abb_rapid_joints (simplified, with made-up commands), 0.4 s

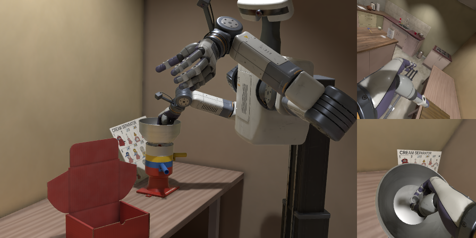R joints -39 46 43 129 26 -87 84, 335 -557 253, 25 5 -97, 21 -98 0, 10, tips 15 29 124, 16 64 125, 6 45 63, -10 43 56, -22 42 51. L joints 2 88 35 130 42 -106 138, 447 512 626, 87 16 -46, 19 -98 1, 96, tips 15 12 123, 21 -106 124, 4 -106 125, -13 -107 122, -28 -104 102. Torso joints 841. Base. Camera 596 1618 723, -15 -97 -18, -99 15 3
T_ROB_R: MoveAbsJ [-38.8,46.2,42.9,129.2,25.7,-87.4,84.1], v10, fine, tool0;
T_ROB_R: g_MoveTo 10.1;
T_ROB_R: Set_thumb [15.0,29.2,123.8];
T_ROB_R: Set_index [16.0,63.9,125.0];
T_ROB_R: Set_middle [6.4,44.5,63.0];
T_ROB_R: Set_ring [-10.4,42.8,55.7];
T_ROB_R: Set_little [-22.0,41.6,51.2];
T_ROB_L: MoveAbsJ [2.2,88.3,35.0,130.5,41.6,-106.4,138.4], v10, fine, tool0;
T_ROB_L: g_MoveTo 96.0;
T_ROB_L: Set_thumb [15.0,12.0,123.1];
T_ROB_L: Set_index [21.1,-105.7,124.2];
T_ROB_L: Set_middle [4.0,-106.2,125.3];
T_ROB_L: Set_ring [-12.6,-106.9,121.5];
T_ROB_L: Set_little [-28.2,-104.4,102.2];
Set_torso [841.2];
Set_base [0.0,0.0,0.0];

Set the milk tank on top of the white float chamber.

T_ROB_R: MoveAbsJ [-38.9,45.7,41.3,128.6,24.5,-86.5,84.4], v30, fine, tool0;
T_ROB_R: g_MoveTo 0.0;
T_ROB_R: Set_thumb [19.2,61.4,110.7];
T_ROB_R: Set_index [21.1,31.9,109.9];
T_ROB_R: Set_middle [6.4,44.6,62.9];
T_ROB_R: Set_ring [-10.6,43.1,55.5];
T_ROB_R: Set_little [-21.3,40.8,51.3];
T_ROB_L: MoveAbsJ [2.2,88.2,35.1,130.4,41.6,-106.4,138.4], v10, fine, tool0;
Set_base [0.1,0.0,0.0];
